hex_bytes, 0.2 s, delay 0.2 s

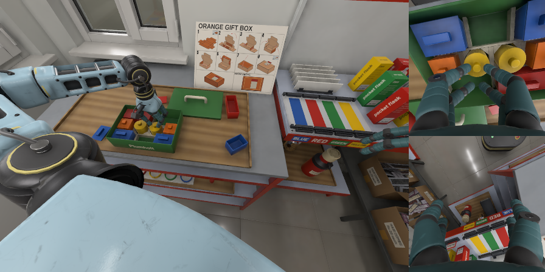R 482 345 169, 0 100 0, -84 0 54, 112, tips 19 -66 131, 19 66 131, -19 66 131, -19 -66 131. L -197 477 400, 0 100 0, -96 0 30, 20, tips 18 19 131, 19 -17 131, -19 -11 129, -19 11 129. Base. Head 33 56. Camera 553, 0 83 56, 100 0 0

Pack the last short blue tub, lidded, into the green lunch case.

8008008008008008000008008008008008008008008008008008008008DAA1C7877FE7FE7CBC7C800800800800800800800800800800800800800800800800800
